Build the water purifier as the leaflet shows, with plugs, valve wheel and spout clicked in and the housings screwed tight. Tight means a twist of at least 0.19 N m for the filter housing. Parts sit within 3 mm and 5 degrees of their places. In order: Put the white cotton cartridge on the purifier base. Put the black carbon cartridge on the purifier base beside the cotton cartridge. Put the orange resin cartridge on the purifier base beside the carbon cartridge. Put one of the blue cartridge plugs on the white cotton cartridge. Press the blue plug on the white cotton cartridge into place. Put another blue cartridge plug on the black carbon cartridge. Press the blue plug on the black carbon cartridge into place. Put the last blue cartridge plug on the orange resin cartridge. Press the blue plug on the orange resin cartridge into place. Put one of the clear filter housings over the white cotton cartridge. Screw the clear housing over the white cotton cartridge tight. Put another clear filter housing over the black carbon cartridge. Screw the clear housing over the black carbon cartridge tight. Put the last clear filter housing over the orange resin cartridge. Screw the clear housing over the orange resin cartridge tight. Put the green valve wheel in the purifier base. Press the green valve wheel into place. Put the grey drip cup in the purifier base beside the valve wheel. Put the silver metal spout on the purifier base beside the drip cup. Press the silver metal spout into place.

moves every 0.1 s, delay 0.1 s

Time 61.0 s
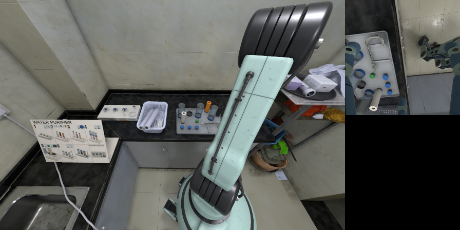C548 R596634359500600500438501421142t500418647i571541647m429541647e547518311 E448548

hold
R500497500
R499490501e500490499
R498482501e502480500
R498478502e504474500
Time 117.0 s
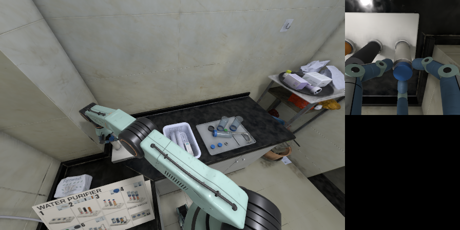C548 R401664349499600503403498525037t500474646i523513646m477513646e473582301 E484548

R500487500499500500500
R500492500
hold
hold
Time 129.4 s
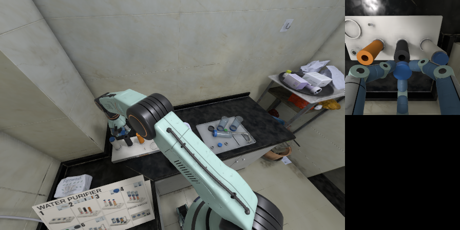C548 R421654355500600500403500526025t500480646i518510646m482511645e485560304 E484548

R501516500
R501514500
R501512500
R500510500
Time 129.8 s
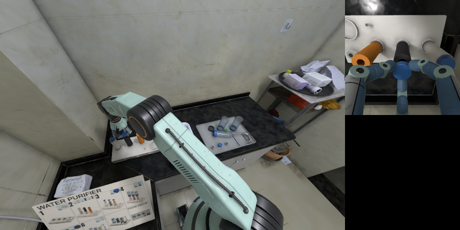C548 R422660355500600500403500526026t500479646i518510646m481510645e484563305 E484548

R500509500
R500508500
R500510500t500517492i481488489m519488489
R500511500t500519491i478487487m521486488
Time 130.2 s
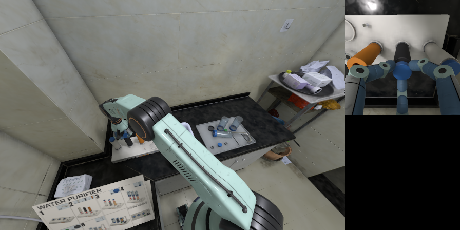C548 R422663355500600500403500526026t500479646i518510646m482510645e483565306 E484548

Rt500522489i476486485m523485486
Rt500523488i475485484m524484485
hold
R500508500
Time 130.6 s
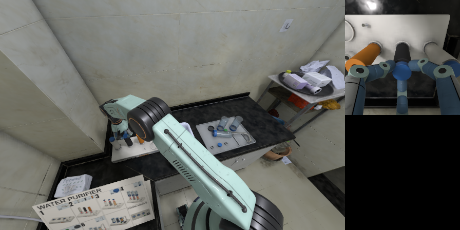C548 R421664355500600501403499526025t500479646i518509645m482510645e483565306 E484548

Rt500526485i471483480m528482480
R500504500t500529483i468481476m531480477
R500501500t500530482i467481475m532480476
R500501500
R500501500t500523488i474484483m525484484
Rt500508497i490494496m509494496
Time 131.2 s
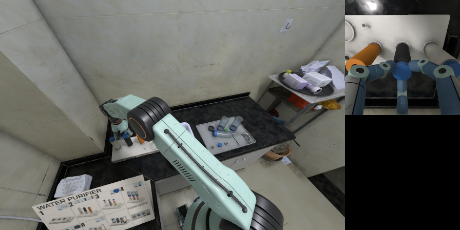C548 R422664355500600500403500526025t500479646i518509645m482510645e483565306 E484548

Rt500499500i501500500m499500500
R500501500t500497500i503501500m498501500
Rt500496500i503502500m497502500
hold
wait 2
